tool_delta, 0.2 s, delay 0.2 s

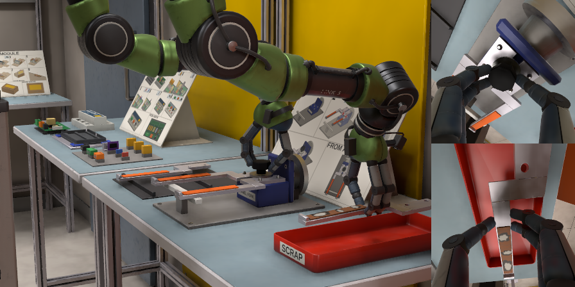R 282 359 1270, 4 100 -2, 45 -4 -89, 20, tips 0 -19 144, 12 18 146, -12 18 146. L 104 339 1565, -21 97 11, 86 24 -44, 35, tips 0 27 144, 12 -26 146, -12 -25 146. Base. Camera 439, 0 18 98, 100 1 0

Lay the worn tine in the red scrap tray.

R500500499500500500485t500512496i500489496m500488495 L499499500501522589485t500474490i500522493m500521493 B500500500
